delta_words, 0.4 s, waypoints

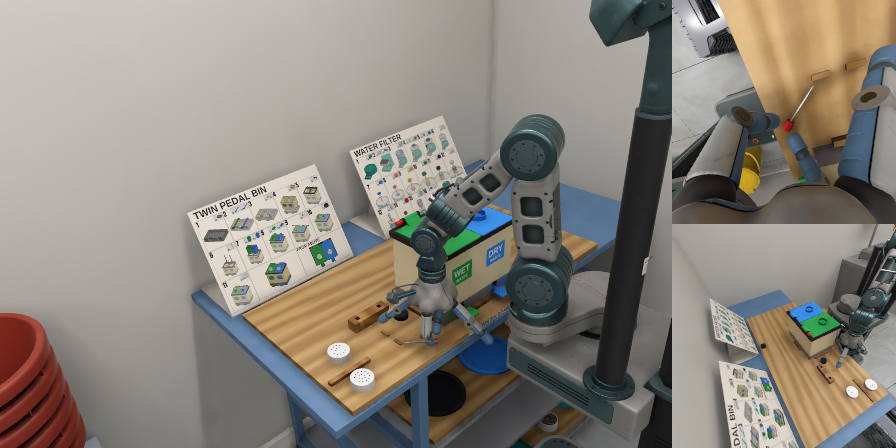R 142 873 1045, 1 100 0, 42 0 91, 21, tips 0 -20 157, 124 0 138, 0 20 157, -124 0 138. Base. Camera 926, -5 48 88, 100 10 0

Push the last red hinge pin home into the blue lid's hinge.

R right 3 down 3 away 5 ccw 10 close 1t500500500i500500500m500500500r500500500 B500500500
